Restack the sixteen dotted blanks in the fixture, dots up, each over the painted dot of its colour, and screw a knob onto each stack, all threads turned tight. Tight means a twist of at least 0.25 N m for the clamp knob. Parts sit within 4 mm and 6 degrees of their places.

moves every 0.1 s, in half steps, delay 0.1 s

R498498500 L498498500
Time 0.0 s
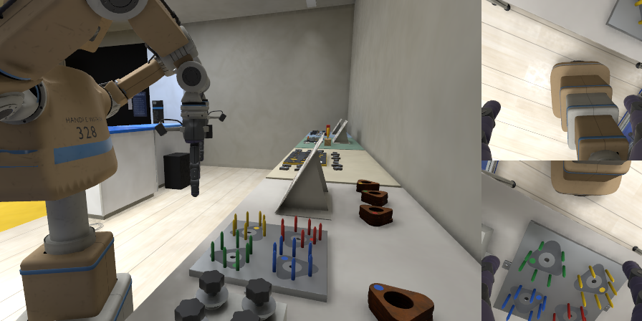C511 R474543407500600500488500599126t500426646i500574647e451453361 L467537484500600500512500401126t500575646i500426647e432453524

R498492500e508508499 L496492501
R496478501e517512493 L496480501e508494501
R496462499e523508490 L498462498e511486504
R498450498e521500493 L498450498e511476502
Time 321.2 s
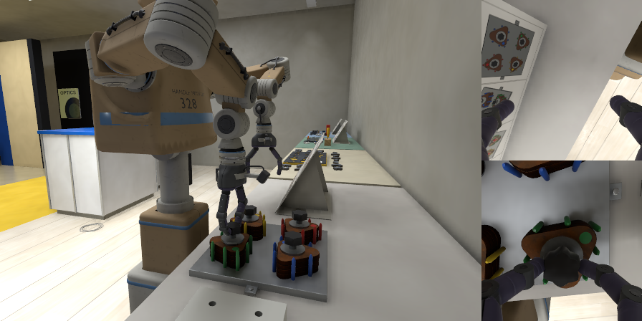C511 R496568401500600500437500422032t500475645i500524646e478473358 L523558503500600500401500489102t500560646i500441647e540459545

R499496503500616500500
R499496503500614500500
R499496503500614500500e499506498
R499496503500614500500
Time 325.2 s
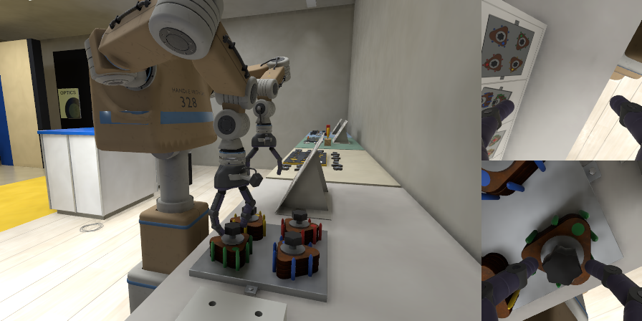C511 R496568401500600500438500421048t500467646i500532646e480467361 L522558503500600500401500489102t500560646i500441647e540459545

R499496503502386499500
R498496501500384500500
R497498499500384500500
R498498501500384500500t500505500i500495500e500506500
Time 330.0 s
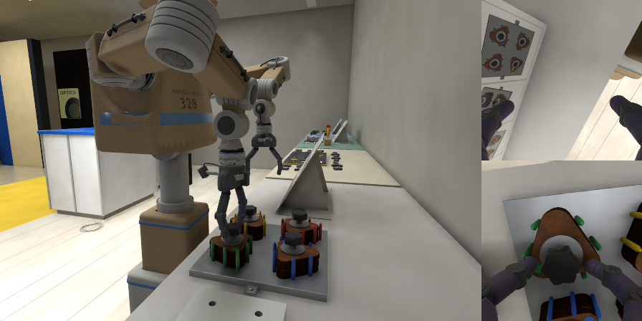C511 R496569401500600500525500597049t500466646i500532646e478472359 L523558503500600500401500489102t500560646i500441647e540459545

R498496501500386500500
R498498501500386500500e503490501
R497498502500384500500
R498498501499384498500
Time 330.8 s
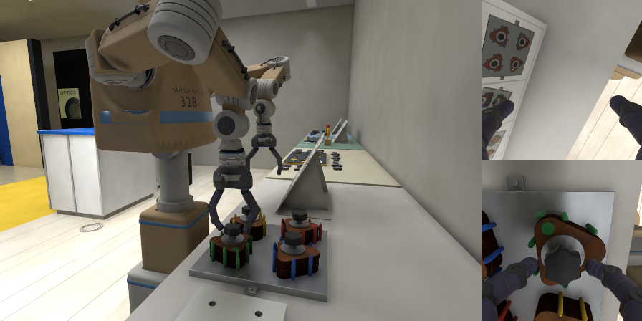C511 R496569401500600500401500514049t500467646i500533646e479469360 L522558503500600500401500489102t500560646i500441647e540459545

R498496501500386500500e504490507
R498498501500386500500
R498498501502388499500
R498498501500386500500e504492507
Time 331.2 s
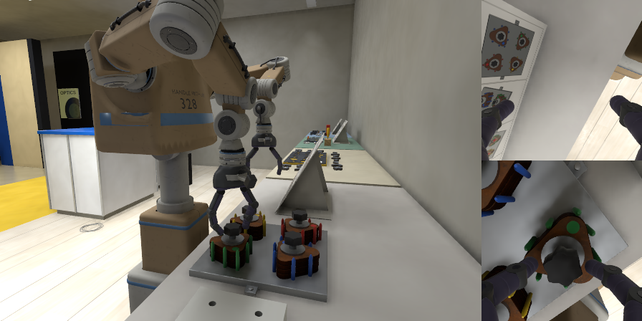C511 R496568401500600500423500436049t500467646i500533646e480468360 L523558503500600500401500489102t500560646i500441647e540459545

R498498501500384500500
R498496501500384500500
R497496502500386500500e499502496
R497498502500384500500
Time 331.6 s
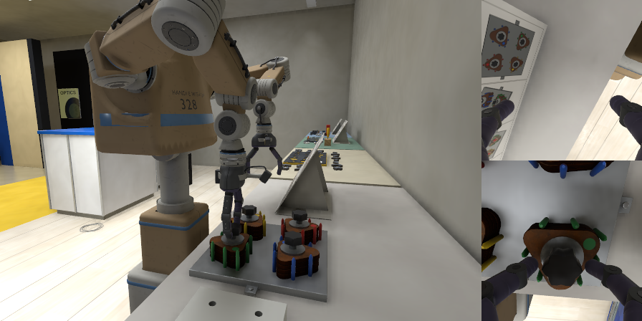C511 R496568401499600500496500400049t500467646i500533646e480466361 L523558503500600500401500489102t500560646i500441647e540459545

R498498501500386500500t500506500i500494500
R498498501502386499500t500512500i500488500
R498496501502394499500t500512500i500488500
R498498501500434500500t500502500i500499500
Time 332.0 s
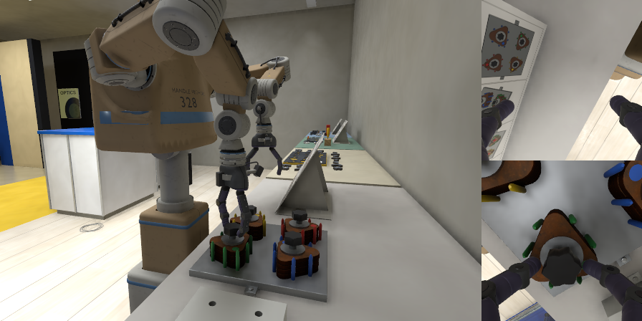C511 R496568401500600500572501430036t500474646i500526647e480466361 L523558503500600500401500489102t500560646i500441647e540459545

R498498501500474500500t500508497i500489496
Rt500517493i500476490
Rt500523491i500468486
R499498498499508498500i500470487
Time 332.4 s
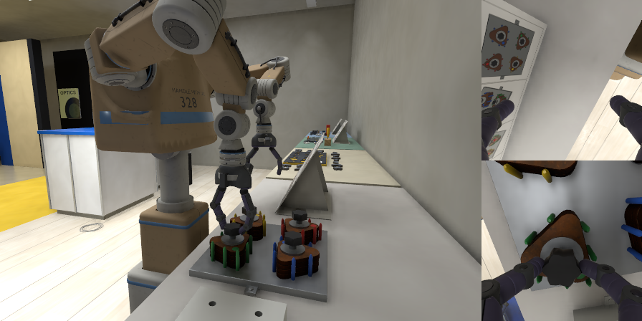C511 R496569401499600500584501446033t500475646i500524646e480466361 L523558504500600500401500489102t500560646i500441647e540459545

R499496498499546498500t500523491i500468487
R497496499498590501500
R497498499500612500500e498504497
R497498499500614500500
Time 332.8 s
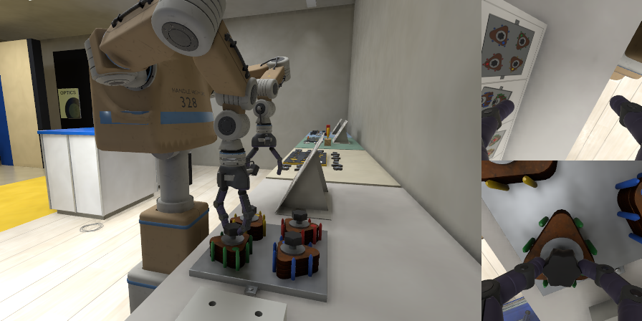C511 R496569401499600500554500416032t500475646i500524646e480467361 L523558504500600500401500489102t500560646i500441647e540459545

R497496499500616500500
R496496501500614500500
R496498501500616500500
R497496502500612500500e498504497
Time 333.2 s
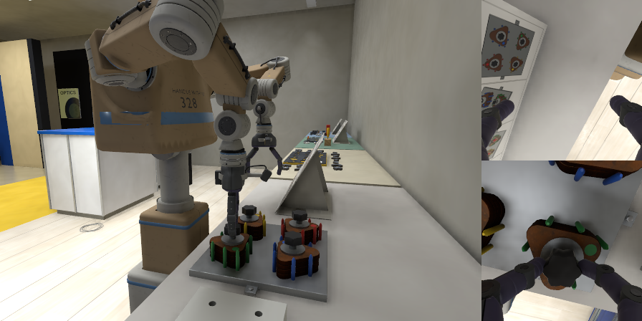C511 R496569401500600500473500404032t500476646i500524646e479469359 L523558503500600500401500489102t500560646i500441647e540459545

R497496502500612500500
R495496503500616500500
R496496505501616502500
R498498504501614502500
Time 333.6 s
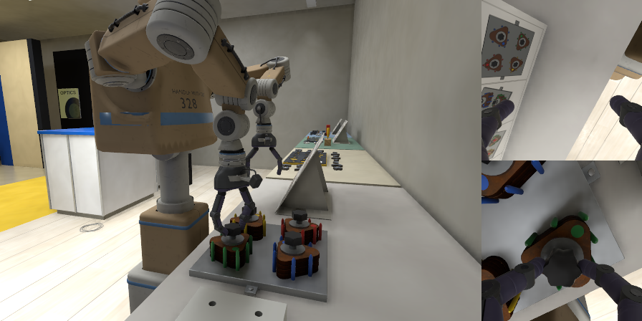C511 R496569401500600500411500455032t500476646i500524646e478471359 L523558503500600500401500489102t500560646i500441647e540459545

R499496506500614500500e501506502 Le500500500
R499496506500616500500
R499496506500614500500
R499496506500616500500
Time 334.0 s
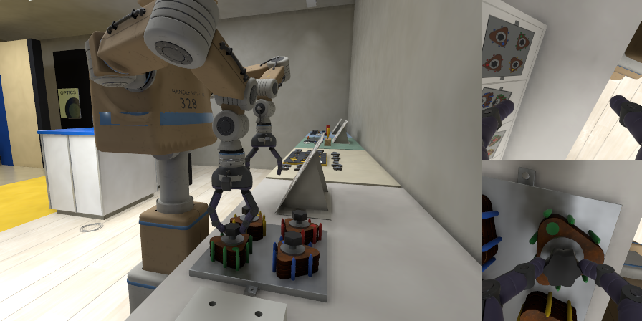C511 R495569400500600500407500536032t500476645i500524646e478473358 L522558503500600500401500489102t500560646i500441647e540459545

R502496506500616500500e503506501
R502496506500616500500
R503496505499614498500
R503496505499616498500e500506500 Le500504500
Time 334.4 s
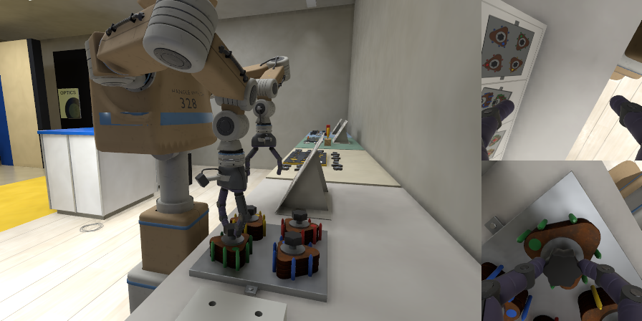C511 R495569401500600500464500593032t500476645i500524646e478475358 L522558503500600500401500489102t500560646i500441647e540459545

R502496503500616500500
R504496502500618500500
R504496502499616498500e504494502
R504496502499616498500e506484506 Le500502500
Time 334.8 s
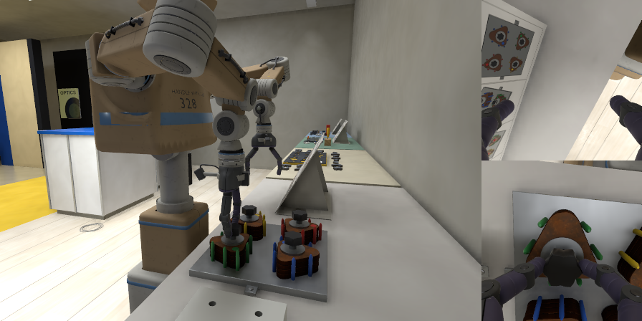C511 R495569401499600500546501589032t500476645i500524646e478475358 L523558503500600500401500489102t500560646i500441647e540459545

R503496501499614498500
R504496499499614498500t500517494i500475491
R502496499499604498500t500506499i500491498e499504498
R502498499499584498500t500499500i500501500
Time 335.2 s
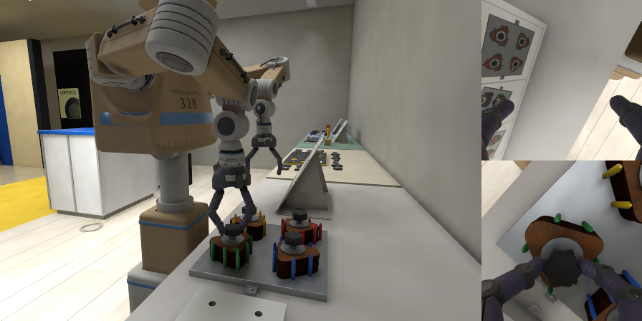C511 R495569401499600500596501528032t500475646i500524646e478475358 L523558504500600500401500489102t500560646i500441647e540459545

R501498497500518500500t500497500i500503500
R499498498500452500500t500496500i500505500
R499498498500410500500t500494500i500507500e501490502 Le500498500
R498496501500392500500
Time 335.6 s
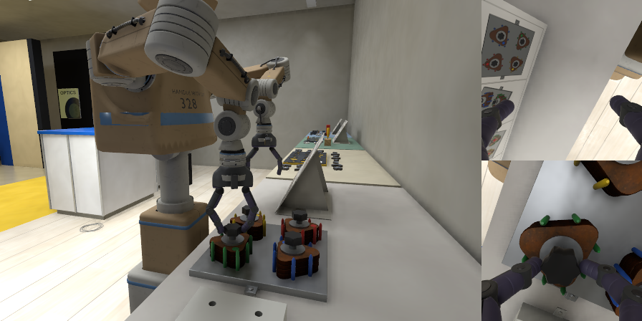C511 R496569401500600500596501528040t500471646i500528646e478475358 L523558503500600500401500489102t500560646i500441647e540459545

R499496503502384499500t500497500
R498498504502384499500
R498498501499384498500e504490502
R498496501499386498500
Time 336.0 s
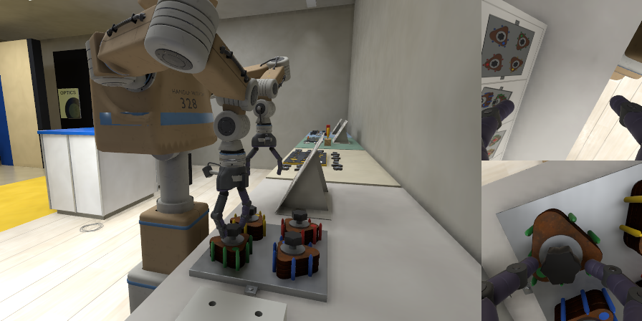C511 R496569401500600500544500590048t500467646i500532646e478473358 L523558503500600500401500489102t500560646i500441647e540459545

R498496501500386500500
R498498501500386500500e504492507
R498498501500386500500
R497496502500386500500
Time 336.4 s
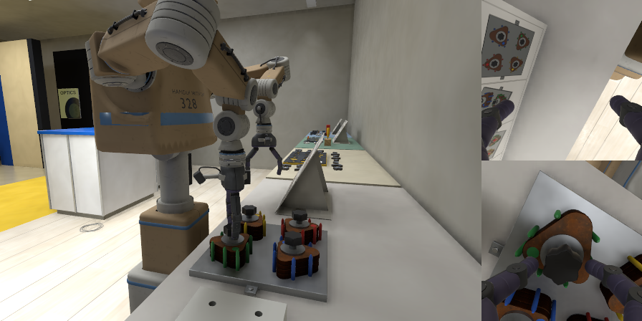C511 R496569401500600500462500593049t500467646i500532646e479471359 L523558503500600500401500489102t500560646i500441647e540459545

R497496502500386500500
R497498502499384498500e505488504
R498498501499386498500
R498498501500384500500
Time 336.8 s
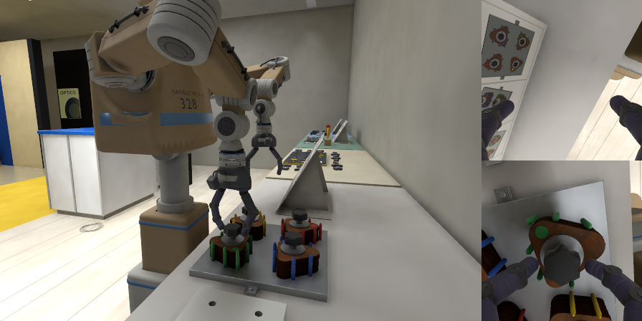C511 R496569401500600500406500535049t500467646i500532646e479469360 L523558503500600500401500489102t500560646i500441647e540458545

R498500501500384500500
R498496501502384499500
R498496501500386500500e503486505
R498496501500388500500
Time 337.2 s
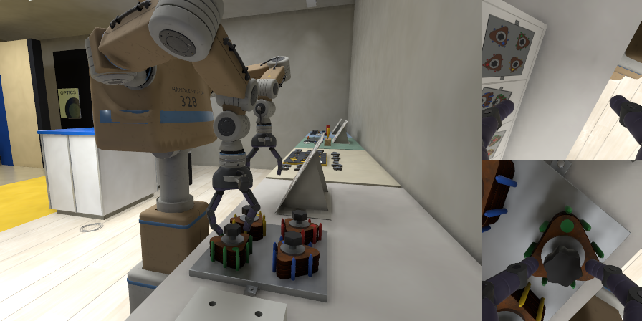C511 R496569401500600501411500453049t500467646i500532646e480468360 L523558503500600500401500489102t500560646i500441647e540459545

R498496501500384500500
R498496501499386498500
R497498502500386500500e501506497
R497498502500384500500
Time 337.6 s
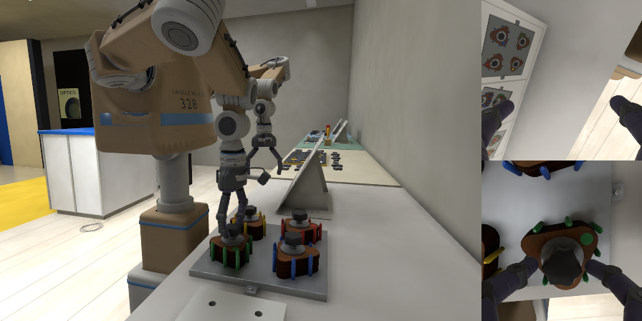C511 R496569401500600500475500403049t500467646i500532646e480467361 L523558503500600500401500489102t500560646i500441647e540459545

R498498501500384500500
R498498501502386499500t500506500i500495500
R498496501502386499500t500512500i500488500
R498498501500394500500t500512500
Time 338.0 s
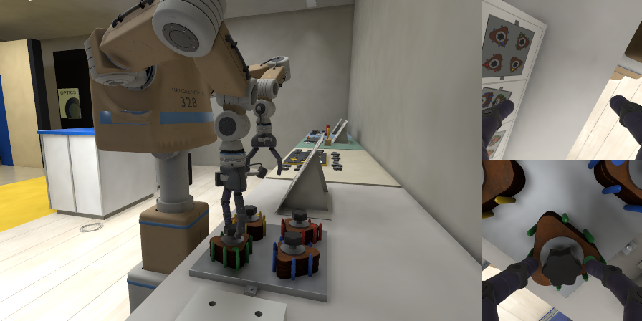C511 R496569401500600500556501417044t500470646i500531646e480466361 L523558503500600500401500489102t500560646i500441647e540459545

R498498501500434500500t500505500i500489500e504488507
R498498501500472500500t500505498i500493498
Rt500514494i500481492
R498498501t500523490i500470486
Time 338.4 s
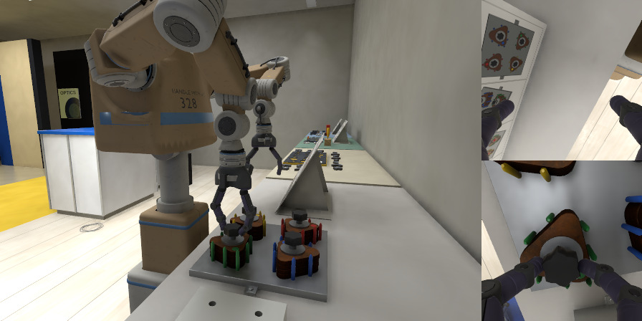C511 R496569401499600500584500447033t500474646i500525647e481465362 L523558504500600500401500489102t500560646i500441647e540459545

Rt500523490i500470486
Rt500524490i500469486
R498496501499526498500t500524491
R498496501500570500500
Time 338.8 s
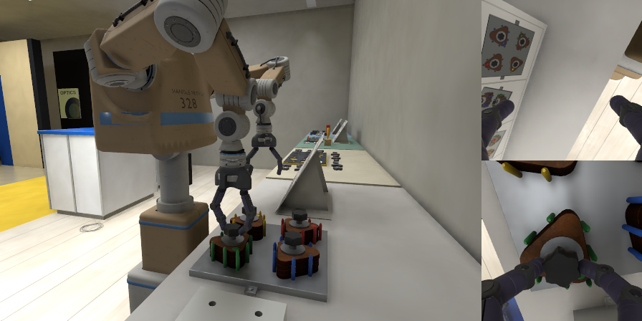C511 R496569401500600500580500441031t500476645i500524646e481465362 L523558503500600500401500489102t500560646i500441647e540459545

R498496501500602500500
R498496501500612500500
R498496501500614500500
R498496501500614500500e497504495
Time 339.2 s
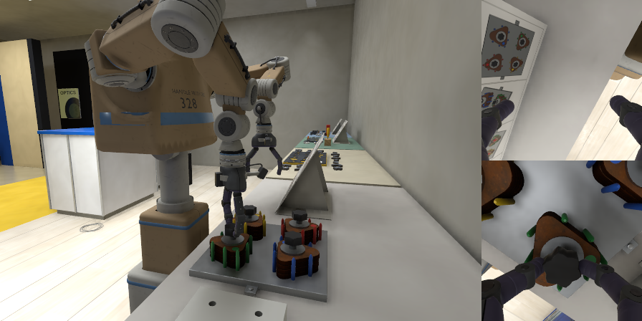C511 R496569401500600501515501401031t500476646i500524646e480468360 L523558503500600500401500489102t500560646i500441647e540459545

R498496501500616500500
R498496501498616501500
R498496501498614501500
R497496502500614500500
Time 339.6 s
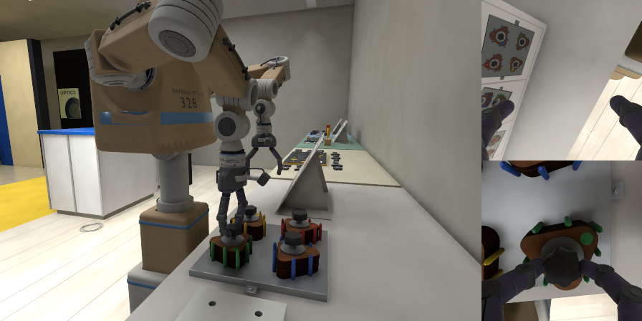C511 R496569401499600500437500422031t500476646i500524646e479470360 L523558503500600500401500489102t500560646i500441647e540459545

R497496502500616500500e498506497 Le499502498
R497496502500616500500
R498496504500614500500
R498496504500614500500
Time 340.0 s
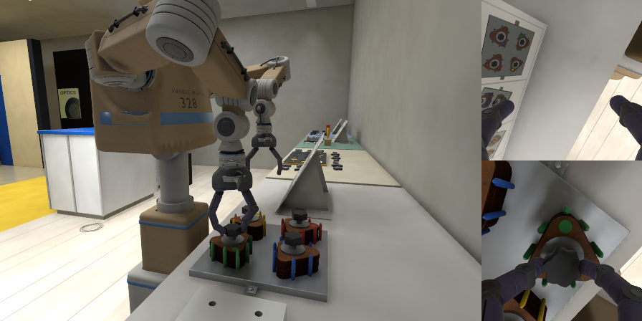C511 R496569401500600501400500495031t500476646i500524646e478471358 L523558503500600500401500489102t500560646i500441647e540459545

R499496503498616501500e501506502 Le499502498
R499496503498614501500
R501496504500614500500
R501496504500616500500e500506500 Le500502500
